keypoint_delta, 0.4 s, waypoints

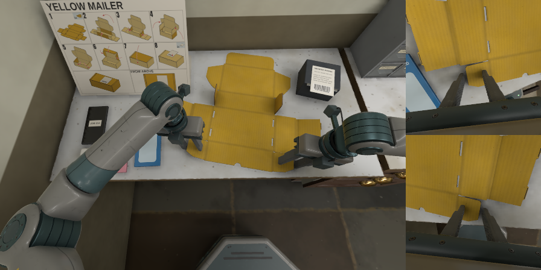R 268 617 161, -19 98 3, 97 19 -17, 46. L -46 618 218, 18 98 -4, 97 -18 -18, 46. Base. Camera 636, -1 92 38, 100 1 0

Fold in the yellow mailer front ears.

R492473503483489502471499504 L508473498517489498528499496 B500500500
